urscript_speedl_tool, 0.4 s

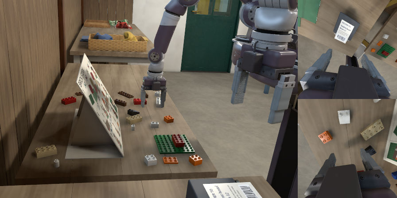R 49 464 1181, 0 100 -1, -98 0 -20, 79. L 234 203 538, 0 100 0, -43 0 90, 94. Base. Camera 525, 2 35 94, 100 -7 0

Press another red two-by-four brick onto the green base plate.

speedl(in_tool([-0.233, 0.038, -0.003, -0.01, 0.00, -0.03]), a=5) # right
rq_move(40) # right
speedl(in_tool([0.000, 0.000, 0.000, 0.00, 0.00, 0.00]), a=5) # left
rq_move(0) # left
set_base([0.000, 0.000, 0.000])
